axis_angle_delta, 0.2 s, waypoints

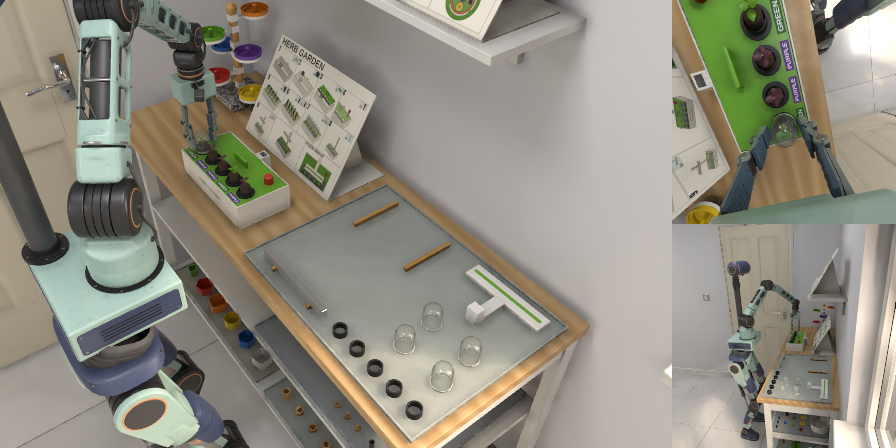R 391 392 118, 0 0 -100, -100 0 0, 50. Base. Camera -151 -935 1058, 44 60 -67, 80 -60 0

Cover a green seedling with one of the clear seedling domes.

position: 0.0 0.0 0.0; rotation: 0.71 -0.70 0.07 0.1; gripper: 5.9
base: 0.0 0.0 0.0
